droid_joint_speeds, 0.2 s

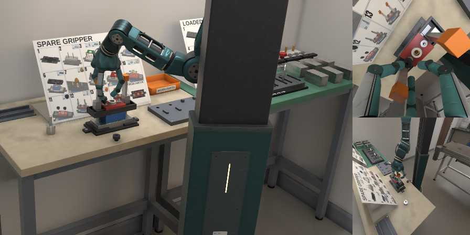R joints -81 7 111 -25 -86 -144, 188 366 136, 0 0 -100, -77 -63 0, 35, tips 0 -26 152, 22 13 152, -23 14 151. Torso joints 836. Base. Camera -1447 372 821, 90 -14 -42, -12 -99 8

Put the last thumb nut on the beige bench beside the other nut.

[0.18, -0.05, 0.07, 0.49, 0.26, -0.73, 0.73, 0.000, 0.000, 0.000, 0.000, 0.000, 0.000, 0.000, 0.000, 0.000, 0.000, 0.000, 0.000, 0.00]
